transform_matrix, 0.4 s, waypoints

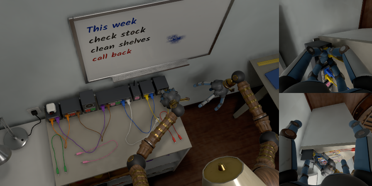R 743 -405 95, 9 49 -86, -59 73 35, 195, tips 0 -110 179, 109 0 179, 0 109 179, -109 0 179. L 868 -161 57, 78 -9 -62, -52 -65 -55, 3, tips 0 18 176, 6 4 170, -4 -5 169, -21 -5 176. Base. Camera 67 357 1755, 44 -17 -88, -29 -96 4
right matrix: -0.804 -0.588 0.089 0.743 -0.477 0.727 0.495 -0.405 -0.356 0.355 -0.865 0.095; gripper: 0.195; thumb: 0.000 -0.110 0.179; index: 0.109 0.000 0.179; middle: 0.000 0.109 0.179; ring: -0.109 0.000 0.179
left matrix: 0.351 -0.524 0.776 0.868 -0.756 -0.647 -0.095 -0.161 0.552 -0.554 -0.624 0.057; gripper: 0.003; thumb: 0.000 0.018 0.176; index: 0.006 0.004 0.170; middle: -0.004 -0.005 0.169; ring: -0.021 -0.005 0.176
base: 0.000 0.000 0.000

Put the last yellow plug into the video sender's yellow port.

right matrix: -0.804 -0.588 0.089 0.744 -0.477 0.727 0.494 -0.405 -0.355 0.355 -0.865 0.094
left matrix: 0.345 -0.521 0.781 0.878 -0.757 -0.647 -0.097 -0.162 0.556 -0.557 -0.617 0.056; gripper: 0.000; thumb: 0.000 0.001 0.167; index: -0.005 0.000 0.162; middle: 0.000 0.006 0.162; ring: 0.006 0.000 0.159
